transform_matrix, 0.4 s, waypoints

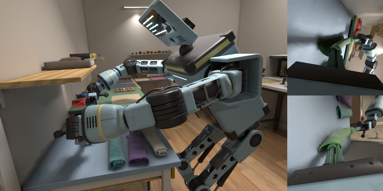R 648 -159 830, 1 87 -50, -4 50 87, 5. L 650 74 830, 0 -88 -48, -14 -48 87, 3. Base. Camera 522 801 1162, -18 -95 -25, -98 20 -5
right matrix: -0.999 -0.037 0.006 0.648 -0.013 0.499 0.866 -0.159 -0.034 0.866 -0.499 0.830; gripper: 0.005
left matrix: 0.990 -0.141 0.003 0.650 -0.065 -0.477 -0.877 0.074 0.125 0.868 -0.481 0.830; gripper: 0.003
base: 0.000 0.000 0.000

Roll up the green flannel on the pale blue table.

right matrix: -1.000 0.018 0.003 0.642 0.012 0.522 0.853 -0.160 0.013 0.853 -0.522 0.822; gripper: 0.004
left matrix: 0.992 -0.126 -0.001 0.645 -0.064 -0.497 -0.866 0.074 0.109 0.859 -0.501 0.821; gripper: 0.000
